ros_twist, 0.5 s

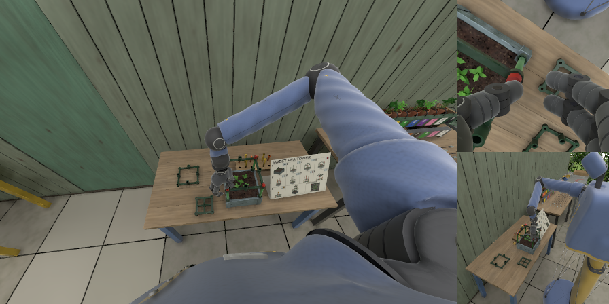R 514 -84 283, 0 -2 -100, -37 93 -2, 24, tips 0 -22 175, 15 24 178, -15 24 178. Base. Camera 132 -23 1038, 63 -15 -76, -23 -97 0

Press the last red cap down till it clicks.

twist: {linear: {x: 0.002, y: 0.001, z: 0.011}, angular: {x: -0.01, y: 0.00, z: 0.00}}
gripper: {position: 0.030}
thumb: {thumb_x: 0.000, thumb_y: -0.007, thumb_z: 0.002}
index: {index_x: 0.000, index_y: 0.000, index_z: 0.000}
middle: {middle_x: 0.000, middle_y: 0.000, middle_z: 0.000}
cmd_vel: {linear: {x: 0.000, y: 0.000}, angular: {z: 0.000}}
